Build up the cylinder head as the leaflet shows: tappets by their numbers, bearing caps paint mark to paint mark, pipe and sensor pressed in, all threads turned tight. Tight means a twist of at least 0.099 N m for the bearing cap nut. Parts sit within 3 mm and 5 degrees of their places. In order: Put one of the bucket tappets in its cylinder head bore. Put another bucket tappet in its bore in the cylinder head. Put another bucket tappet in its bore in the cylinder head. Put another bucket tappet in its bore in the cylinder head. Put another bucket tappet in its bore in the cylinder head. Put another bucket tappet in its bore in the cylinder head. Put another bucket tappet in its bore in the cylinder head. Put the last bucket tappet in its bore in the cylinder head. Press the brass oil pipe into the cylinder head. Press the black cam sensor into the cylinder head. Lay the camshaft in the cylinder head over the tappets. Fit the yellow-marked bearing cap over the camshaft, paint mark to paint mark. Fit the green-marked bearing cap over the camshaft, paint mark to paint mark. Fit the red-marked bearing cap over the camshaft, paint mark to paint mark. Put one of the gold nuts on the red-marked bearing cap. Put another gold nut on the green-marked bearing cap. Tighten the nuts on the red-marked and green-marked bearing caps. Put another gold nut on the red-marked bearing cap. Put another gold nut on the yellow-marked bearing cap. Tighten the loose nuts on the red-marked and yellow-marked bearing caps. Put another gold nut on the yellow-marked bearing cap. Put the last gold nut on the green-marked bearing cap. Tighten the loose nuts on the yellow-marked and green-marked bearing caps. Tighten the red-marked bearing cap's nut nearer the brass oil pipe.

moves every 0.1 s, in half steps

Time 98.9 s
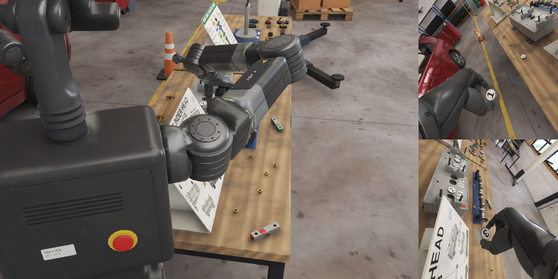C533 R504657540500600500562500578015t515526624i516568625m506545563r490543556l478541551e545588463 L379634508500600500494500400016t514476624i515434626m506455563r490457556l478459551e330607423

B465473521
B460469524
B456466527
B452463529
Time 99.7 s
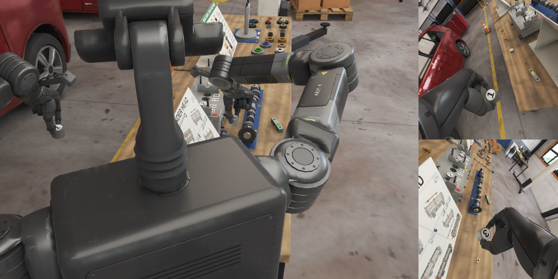C533 R520657517500600500547500588015t515526624i516568625m506545563r490543556l478541551e570588449 L401633464500600500511500401016t514476624i515434626m506455563r490457556l478459551e366607374

B447458532
B449460531
B452463529
B456466527
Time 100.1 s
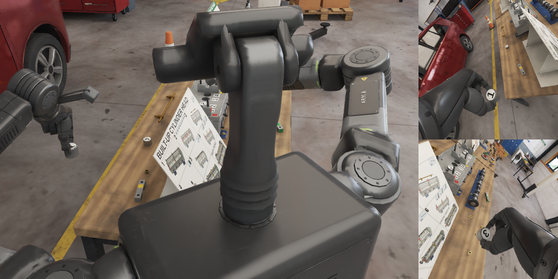C533 R529657507500600500539500592015t515526624i516568625m506545563r490543556l478541551e586588444 L416633442500600500521500402016t515476624i515434626m506455563r490457556l478459551e390607349

B461470524
B466474521
B473479516
B480484512
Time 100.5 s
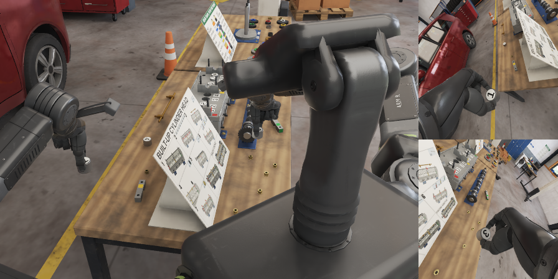C533 R537657500500600500533500594015t515526624i516568625m506545563r490543556l478541551e596588441 L428633428500600500527500404016t515476624i515434626m506455563r490457556l478459551e407607334

B486490508
B494496504
B498497502
B499494503
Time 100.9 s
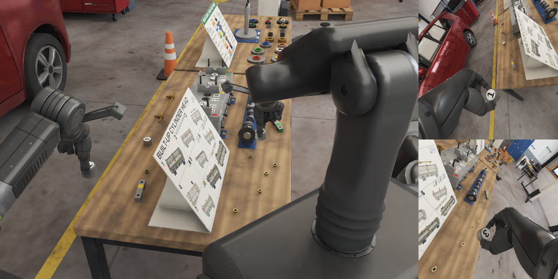C533 R538657498500600500531500595015t515526624i516568625m506545563r490543556l478541551e599588440 L430633425500600500528500404016t515476624i515434626m506455563r490457556l478459551e411607330

Lt503482495 B498490505
B497484508
B495479510
B494474512
